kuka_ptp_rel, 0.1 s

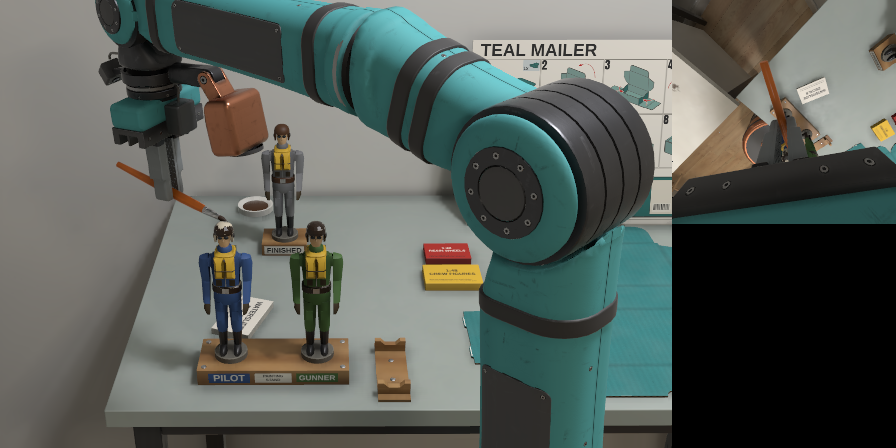R joints -3 -2 94 -1 91 163, 627 22 233, -6 -2 -100, 34 -94 0, 10. Base. Camera -282 534 718, 67 -58 -46, -65 -76 0

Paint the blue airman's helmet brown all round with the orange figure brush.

PTP_REL {A1 -1.39, A2 -0.67, A3 0.66, A4 -0.23, A5 -0.22, A6 -7.69}
GRIP(0.0)
